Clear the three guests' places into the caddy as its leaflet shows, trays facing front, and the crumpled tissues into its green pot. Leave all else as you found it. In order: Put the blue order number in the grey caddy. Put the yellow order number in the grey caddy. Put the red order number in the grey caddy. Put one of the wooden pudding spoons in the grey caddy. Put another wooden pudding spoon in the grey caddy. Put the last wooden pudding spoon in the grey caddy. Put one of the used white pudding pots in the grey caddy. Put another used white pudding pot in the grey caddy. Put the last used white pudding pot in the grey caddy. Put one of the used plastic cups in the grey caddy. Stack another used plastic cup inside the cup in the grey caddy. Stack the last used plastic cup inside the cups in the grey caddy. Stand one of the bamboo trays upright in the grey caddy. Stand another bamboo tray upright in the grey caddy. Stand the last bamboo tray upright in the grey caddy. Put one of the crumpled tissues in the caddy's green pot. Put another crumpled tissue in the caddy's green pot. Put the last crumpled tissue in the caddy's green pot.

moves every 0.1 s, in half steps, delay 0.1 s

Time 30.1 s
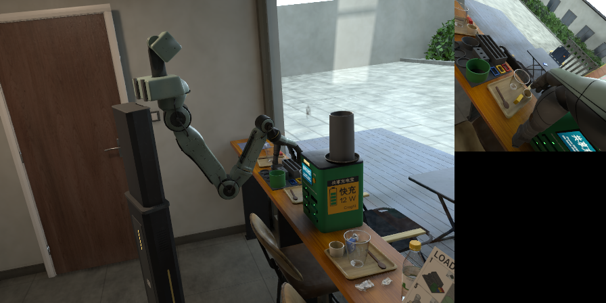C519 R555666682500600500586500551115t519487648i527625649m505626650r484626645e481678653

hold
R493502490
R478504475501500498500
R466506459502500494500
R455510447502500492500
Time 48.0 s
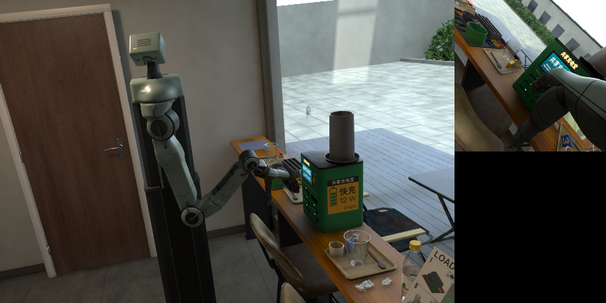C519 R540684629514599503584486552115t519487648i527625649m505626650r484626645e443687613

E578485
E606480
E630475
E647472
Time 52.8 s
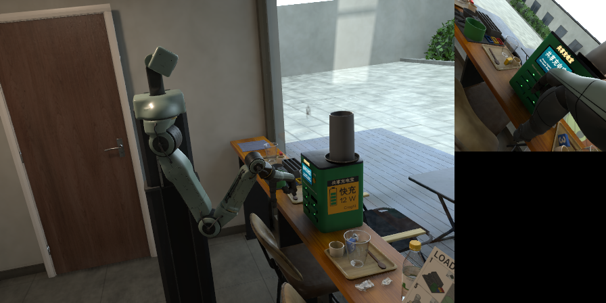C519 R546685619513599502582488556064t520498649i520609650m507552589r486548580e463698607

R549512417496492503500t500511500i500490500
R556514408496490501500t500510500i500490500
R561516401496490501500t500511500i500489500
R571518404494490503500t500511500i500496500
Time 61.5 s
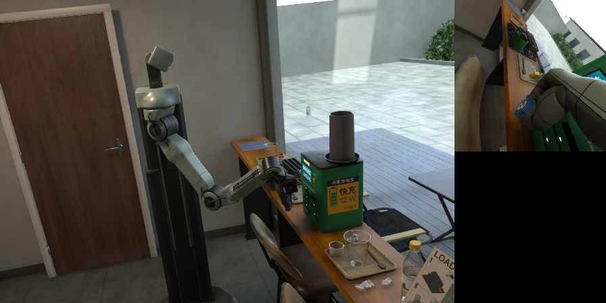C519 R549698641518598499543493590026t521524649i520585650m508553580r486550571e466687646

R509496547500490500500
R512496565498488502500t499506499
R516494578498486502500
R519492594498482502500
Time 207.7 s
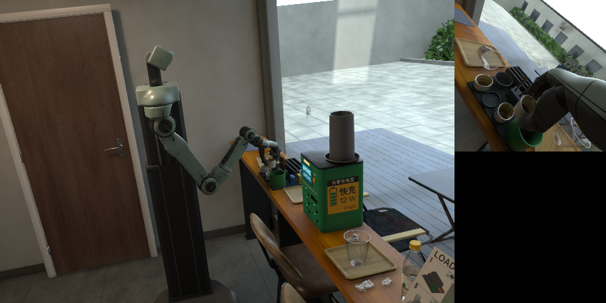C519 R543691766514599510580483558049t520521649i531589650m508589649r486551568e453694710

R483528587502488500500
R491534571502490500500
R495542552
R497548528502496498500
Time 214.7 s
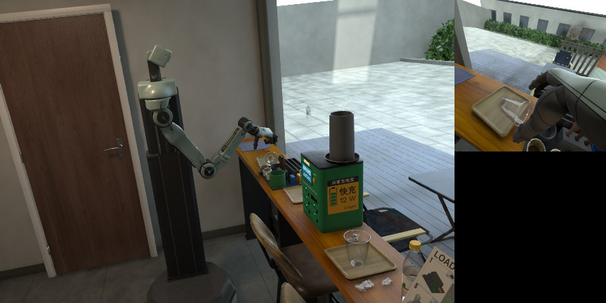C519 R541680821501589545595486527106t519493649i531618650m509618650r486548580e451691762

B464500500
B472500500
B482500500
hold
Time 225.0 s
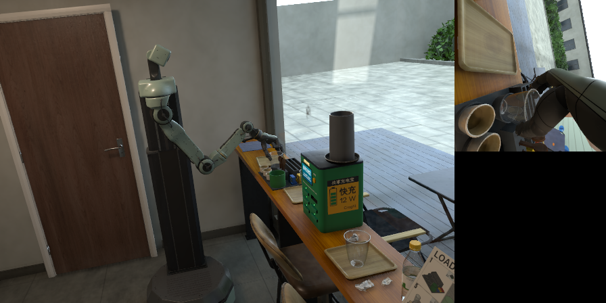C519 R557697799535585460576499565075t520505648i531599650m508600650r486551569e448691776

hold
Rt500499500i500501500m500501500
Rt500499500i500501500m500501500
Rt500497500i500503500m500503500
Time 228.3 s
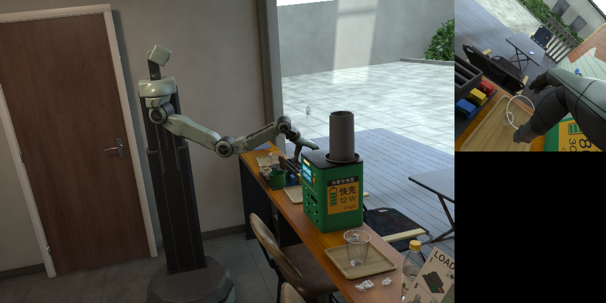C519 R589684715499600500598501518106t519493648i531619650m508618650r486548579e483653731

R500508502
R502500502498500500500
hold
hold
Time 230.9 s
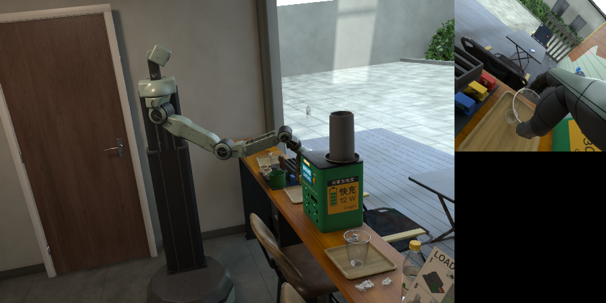C519 R589694715500600500598500518080t519507649i531607650m508607650r486548579e481656732

Rt501512500i500494500m500496500
Rt501510500m500495500r500500497
Rt500509500r500500497
Rr500500497
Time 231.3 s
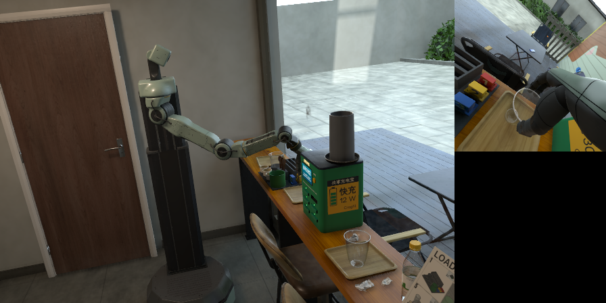C519 R589694715500600500598500518077t519509649i531606650m508606650r486549574e481656732

Rr500501497
R500496500r500501497
R500484500t500507500i500496500m500497500r500501497
R500468500m500498500r500501497
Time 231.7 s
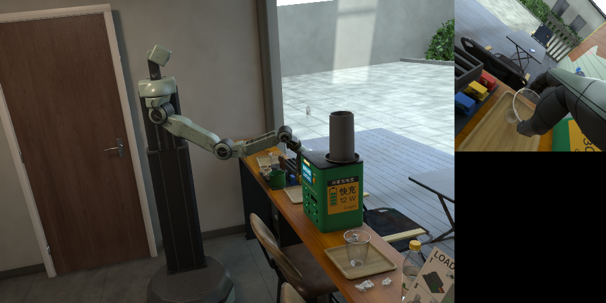C519 R589693715500600500598500518077t519509649i531605650m508606650r486550570e481656732

R498454502t501506500i500497500
R495444508r500501498
R491442525r500501499
R487442545t500505500
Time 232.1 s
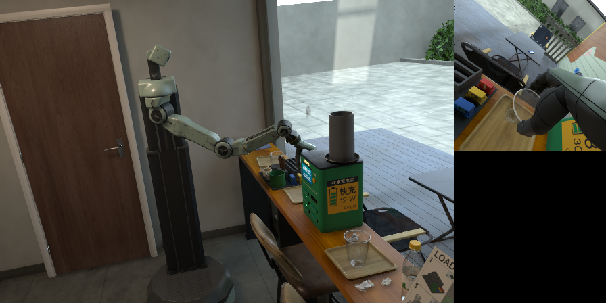C519 R589683716500600500598500517077t519509649i531606650m508606650r486551568e483654732

R482444562
R476448578
R471450592
R468448599r500500501
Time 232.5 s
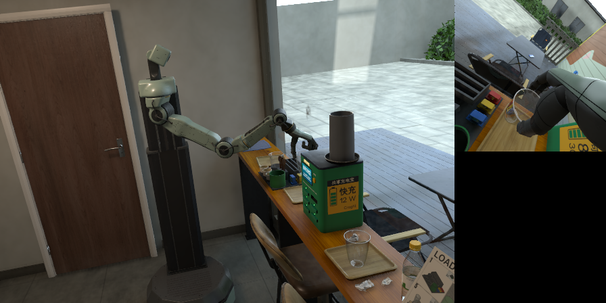C519 R583669734501600500598500517078t519509649i531606650m508606650r486551568e483657740

R465450605m500498500
R463456611
R461462611
R459466610
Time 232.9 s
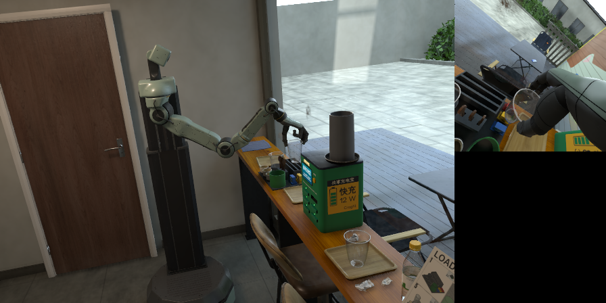C519 R575659757501600500599499517078t519509649i531606650m508606650r486551569e483660753

R457474610
R457480606
R460484598
R461488589
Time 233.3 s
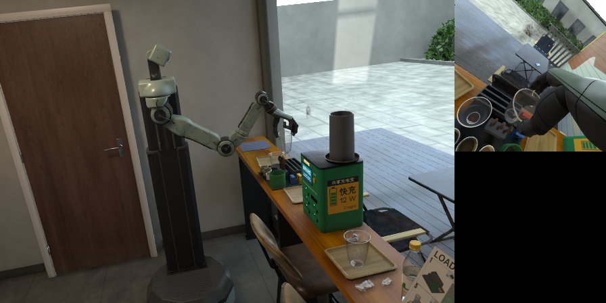C519 R567654778500600500598500517078t519509649i531606650m508606650r486551569e482662766

R464494579
R469500569
R477518550
R485536533
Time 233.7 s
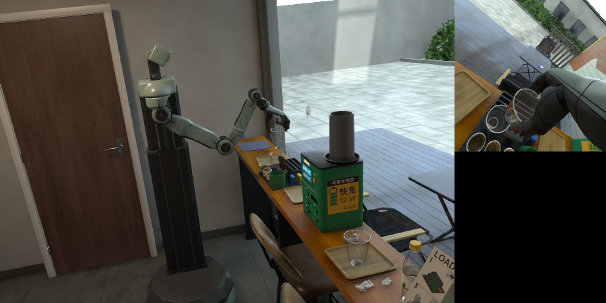C519 R559655796500600500598500517078t519509649i531606650m508606650r486551569e478665776

R492538515
R498532504
R500518500
hold
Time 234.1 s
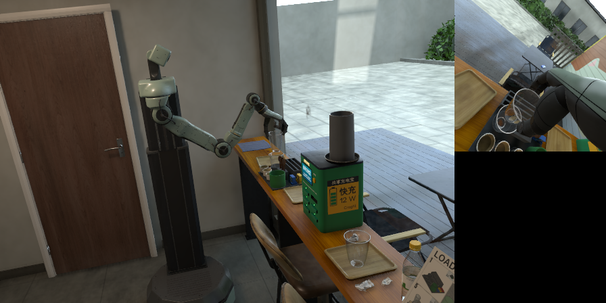C519 R558662798500600500598500518078t519509649i531606650m508606650r486551569e475669776

hold
hold
R494504497498500498500
R492510499496500496500
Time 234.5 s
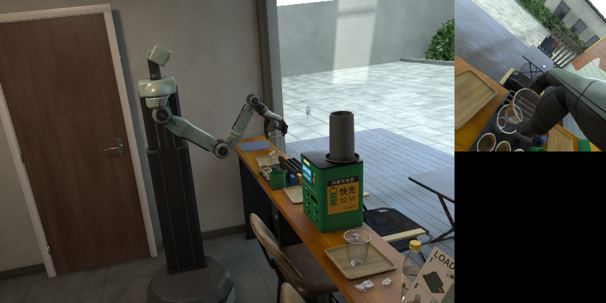C519 R557662798501600499598499518078t519509649i531606650m508606650r486551569e474670776

R494508501
R498506500
R500506500
R500510500
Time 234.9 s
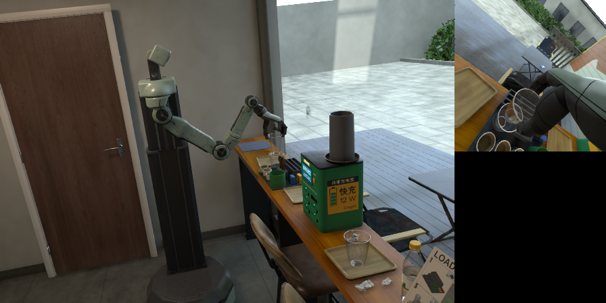C519 R557664798502600498598499518078t519509649i531606650m508606650r486551569e473672776

R500524500
R500540500
R498546500
R498546498
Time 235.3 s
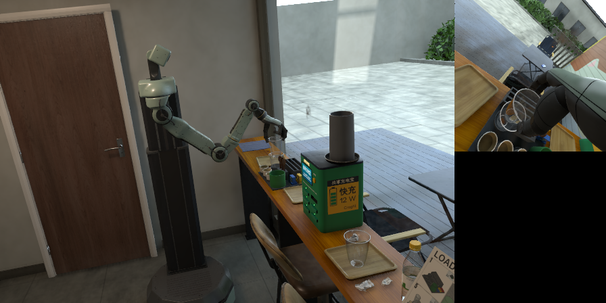C519 R557673798501600498598499518078t519509649i531606650m508606650r486551569e469676776

R500548498
R500548500
R498548500
R500544500
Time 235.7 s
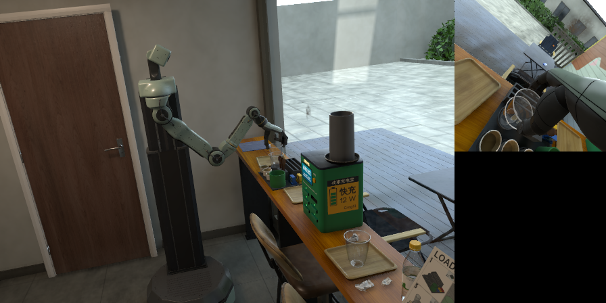C519 R557682798501600498598499518078t519509649i531606650m508606650r486551569e464681774

R500526500
hold
R498500500
hold
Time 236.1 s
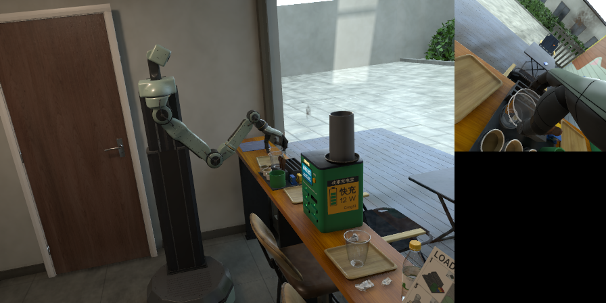C519 R557686798501600498598499518078t519509649i531606650m508606650r486551569e462682774

hold
Rt501504500i500498500m500499500
Rt500501500i500499500
Rt500499500i500501500m500501500
hold
Rt500499500i500501500m500501500
Rt500499500i500501500m500501500
Rt500497500i500504500m500504500
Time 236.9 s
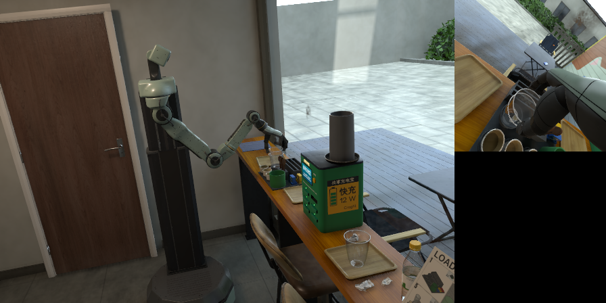C519 R557686798502600498598499518082t519507649i531607650m508608650r486551569e462682774

Rt500491500i500507500m500507500r500499504
Rt500489500i500509500m500509500r500499506
Rt500492500i499506500m500506500r500499506
Ri499502500m500502500r500499506
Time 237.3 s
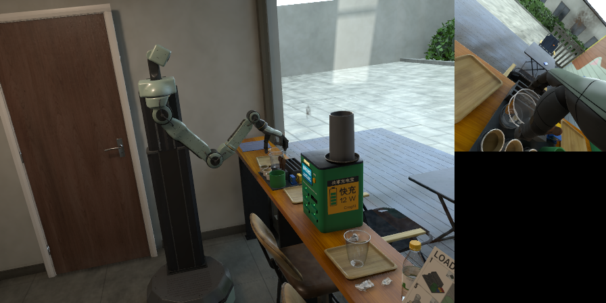C519 R557686798502600498598499518102t519496649i531617650m509617650r486550574e462682774

Rr500498505
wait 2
Rt500501500i500499500m500499500r500500501
Rt500504500i500496500m500496500
Rt500504500i500496500
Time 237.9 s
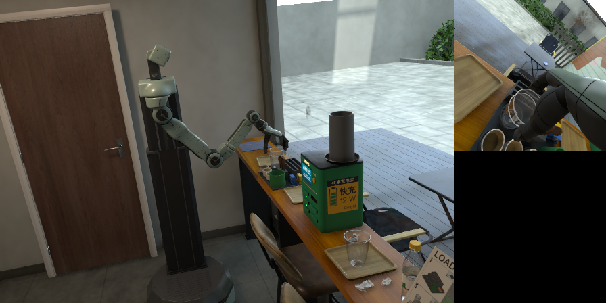C519 R557686798502600498598499518101t519496649i530616650m509616650r486548579e462682774

Rt500504500i500496500m500496500
Rt500504500i500496500m500496500
Rt500504500i500496500m500496500
Rt500504500i500496500m500496500
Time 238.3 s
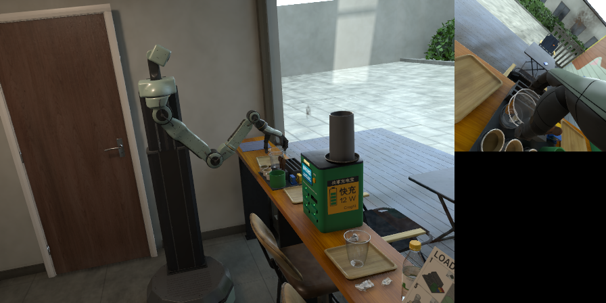C519 R557686798502600498598499518089t519502649i530610650m508611650r486548580e462682774

Rt500504500i500496500m500495500
Rt500504500i500496500m500495500
Rt500499500i500496500m500500499
Rt500502500i501500500m500499499
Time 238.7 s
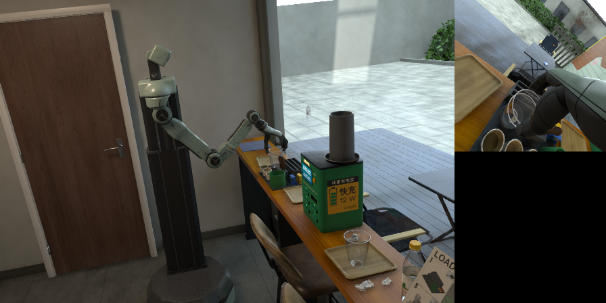C519 R557686798502600498598499518083t519504649i530606650m508607650r486548580e462682774

Rt500507500i500499500m500498499r500500498
Rt500511500i500498500m500495500r500500496
Ri499496500
Rt501510500i500494500m500493500r500500496
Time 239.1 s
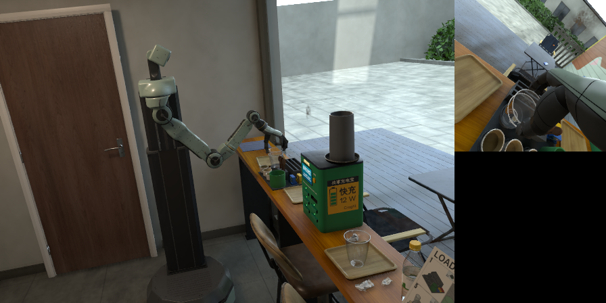C519 R557686798502600498598499518080t519507649i531606650m508606650r486548576e462682774

Rt501510500i500494500r500500497
Ri500494500m500493499r500500497
Rr500501497
hold
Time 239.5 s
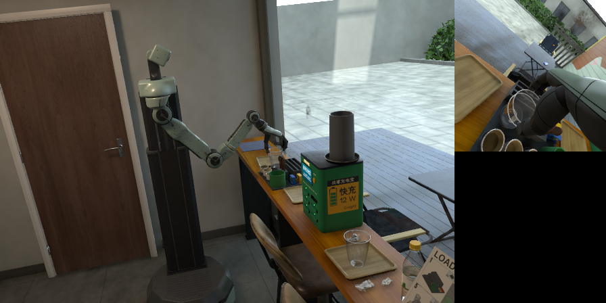C519 R557686798502600498598499518078t520507649i531604650m508604649r486549572e462682774

R500498500m500495500r500501497
R500494500t500509500i500496500r500501497
R500490500500504500500t500508500i500497500m500496500
R500492502500526500500t500507500r500501498
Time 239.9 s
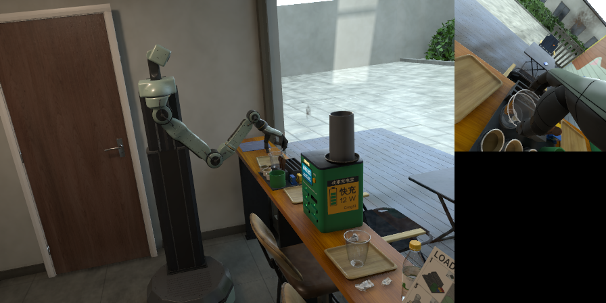C519 R557684798502600498599499516077t520508649i531604650m509604650r486550569e462682774

R500498502500542500500r500502499
R500504504500528500500
R500506502t500507500
R500504498498502500500
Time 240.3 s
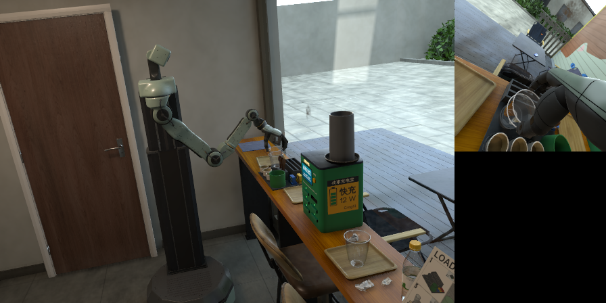C519 R557685798501600498600499496078t520507649i531604650m509604650r486552568e462682777

hold
hold
Rt500506500i499498500m500497500r500499501
Rt500504500m500498500
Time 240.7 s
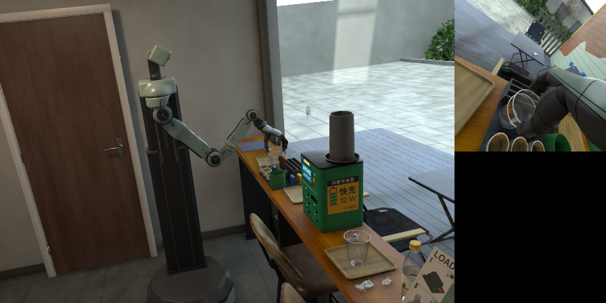C519 R557685798501600498600499496078t520507649i531604650m509604650r486552568e461682777

Rt500501500i500499500m500499500r500501500
R498500500t500499500i501500500m500501500r500501499
Ri501501500
Ri500501500m500501500
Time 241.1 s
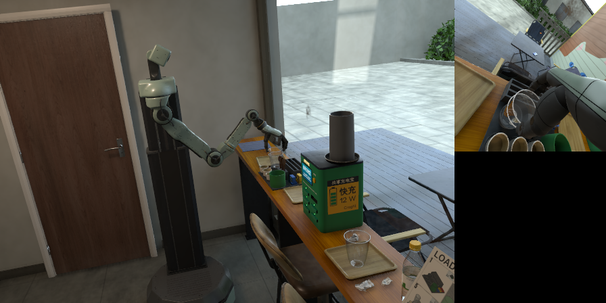C519 R557685798501600498600499496080t519505648i531605650m509605650r486552568e461682777

Rt500499500i500502500m500501500
Rt500497500i500504500m500504500
Rt500493500i500508500m500508500r500498504
Rt500491500i500509500m500509500r500499506
Ri500507500m500507500r500499506
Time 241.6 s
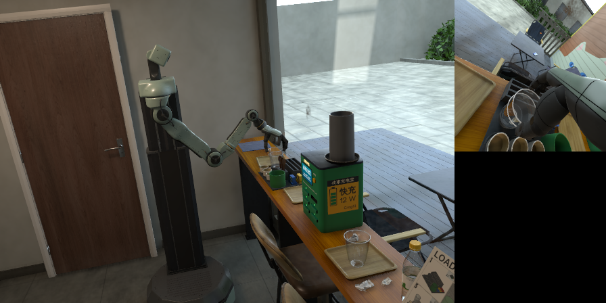C519 R557685798501600498600499496096t519498649i531613650m509613650r486551571e461682777

Rr500499506
Rr500498505
Rm499500500r500498505
hold
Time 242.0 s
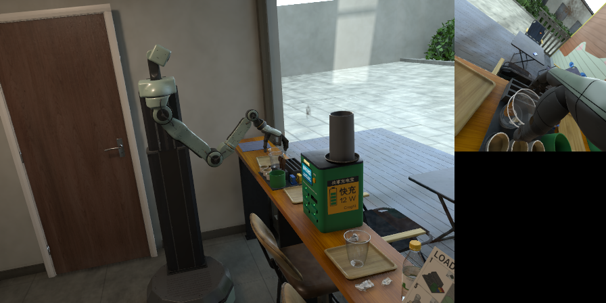C519 R557685798501600498600499496103t519495648i531617650m509617650r486549577e461682777

hold
Rt500503500i499498500m500498500
Rt500506500i499495500m500495500
Rt500506500i500495500m500495500
Rt500506500i500495500m500495500
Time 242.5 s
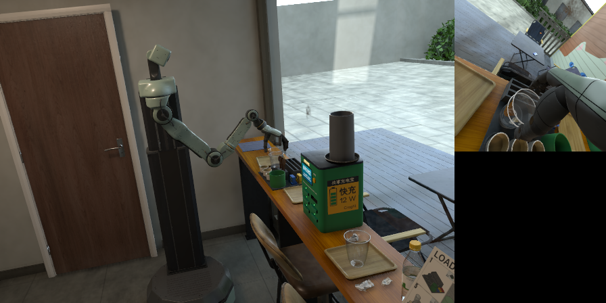C519 R557685798501600498600499496092t520501649i531612650m508612650r486548580e461682777

Rt500506500i500495500m500495500
Rt500506500i500495500m500495500
Rt500505500i500495500m500495500
Rt500501500i500495500m500495500
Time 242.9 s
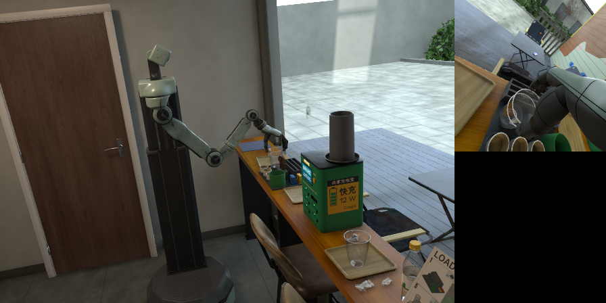C519 R557685798501600498600499496082t520506648i531607650m508607650r486548580e461682777

Rt500503500i500499500m500499500
Rt500508501i500498501m500499500r500500498
Rt500513501i500497501m500497500r500500496
Rt500511500i500495500
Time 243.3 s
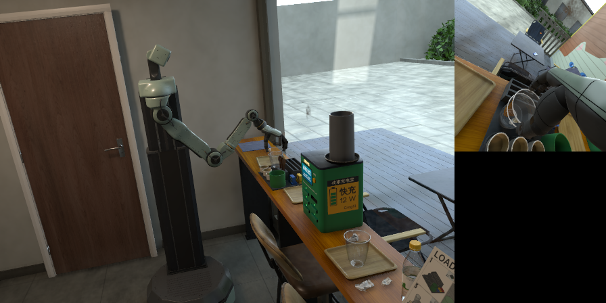C519 R557685798501600498600499496080t520508649i531607650m508607650r486548578e461682777

Rm500495500r500500496
Ri499494500r500500497
Rr500500497
Rr500501497
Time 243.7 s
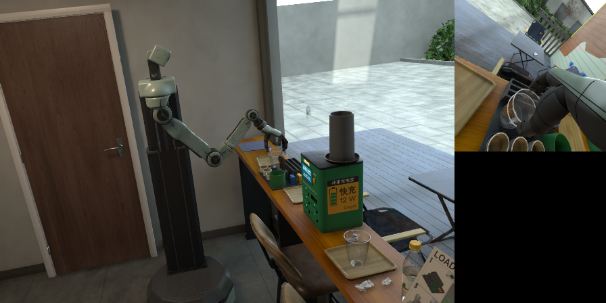C519 R557685798501600498600499496078t519509649i530606650m508606650r486548573e461682777

hold
R500496500t501507500i500496500r500501497
R500486500t501506500r500501497
R500478500500502500500i500497500m500497499
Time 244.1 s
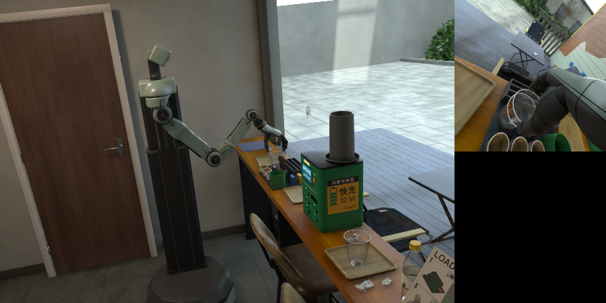C519 R557683798501600498600499496078t520509649i530606650m508606650r486550569e462681778

R500484500500510500500t500505500r500501498
R500492502500516500500r500502499
R500502502500520500500m500498500
R500508500500518500500i500498500
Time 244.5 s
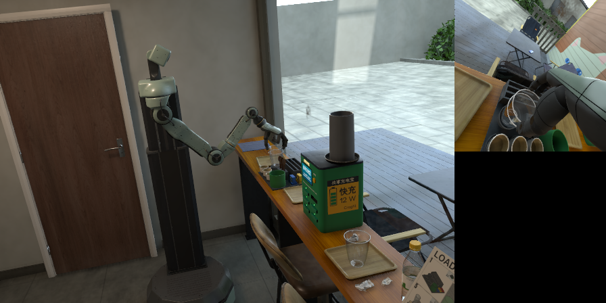C519 R557682798501600498599499485078t520508649i530606650m508606649r486552568e463680780

R500516500500510500500t500505500r500500501
R500518500
R498512500
hold
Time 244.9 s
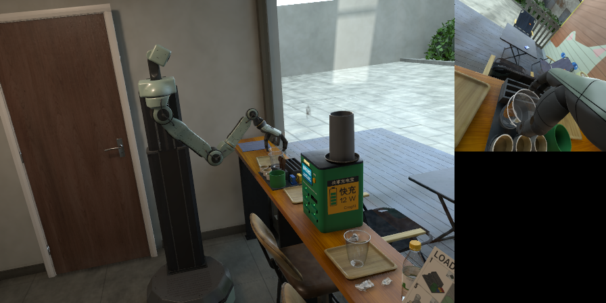C519 R557685798501600498598499480079t520508649i531606650m508606650r486552569e462681780

R500498500m500498500r500499500
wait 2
Rt499504500
Rt500502500i500499500m500499500
Rt501500500i500501500m500501500
Rt501500500
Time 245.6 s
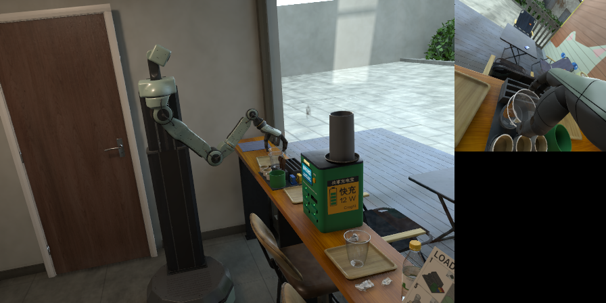C519 R557685798501600498598499480081t520507649i531607650m508607650r486551569e462681780

Rt500499500i500501500m500501500
Ri500501500m500501500
Rt500498500i500502500m500502500
Rt500494500i500505500m500505500r500500501
Rt500491500i500508500m500508500r500498506
Rt500491500i500507500m500508500r500498507
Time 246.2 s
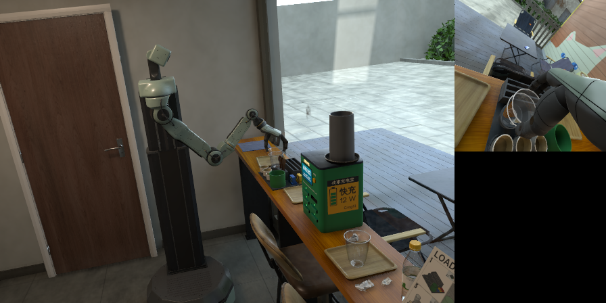C519 R557685798501600498598499480096t520499649i531615650m508615650r486549572e462681780

Rm500504500r500498508
Ri500501500
Rr500500503
Rr500500502
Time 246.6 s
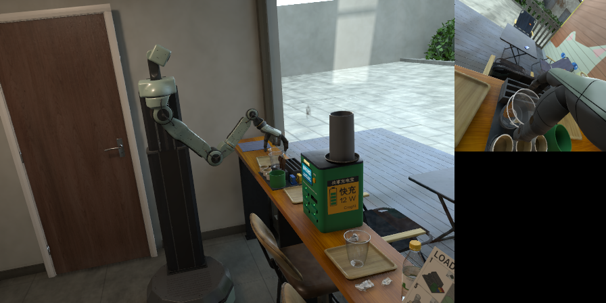C519 R557685798501600498598499480102t520496649i531617650m508617650r486548580e462681780

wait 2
Rt500503500i500498500m500498500
Rt500506500i500495500m500495500
Ri500495500
Rt499505500i500495500m500495500
Rt499505500i500495500m500495500
